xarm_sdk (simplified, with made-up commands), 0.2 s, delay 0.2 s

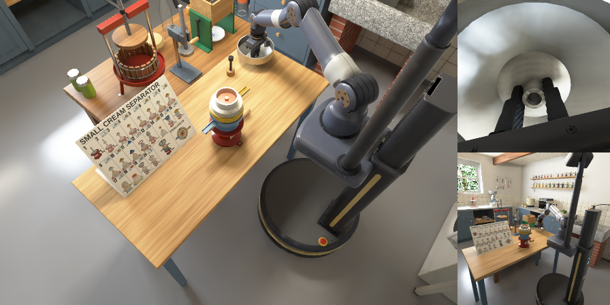R 644 -224 25, 1 1 -100, 1 100 1, 26. Base. Camera -66 838 1155, 33 -40 -86, -76 -65 1
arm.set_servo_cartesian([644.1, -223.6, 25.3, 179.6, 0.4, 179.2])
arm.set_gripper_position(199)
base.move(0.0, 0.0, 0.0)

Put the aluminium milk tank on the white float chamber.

arm.set_servo_cartesian([643.9, -222.3, 48.2, 179.5, 0.3, 179.2])
arm.set_gripper_position(98)
base.move(0.0, 0.1, 0.0)
